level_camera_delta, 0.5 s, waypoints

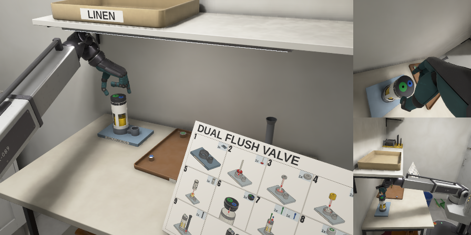R -228 474 1186, 0 100 0, 99 0 15, 42, tips 15 6 122, 15 90 122, 6 36 86, -9 32 78, -18 32 70. Base. Camera 661, -1 44 90, 100 1 0

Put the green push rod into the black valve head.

R500495500500496499499t500500500i500499500m500500500r500500499l501500500 B500500500
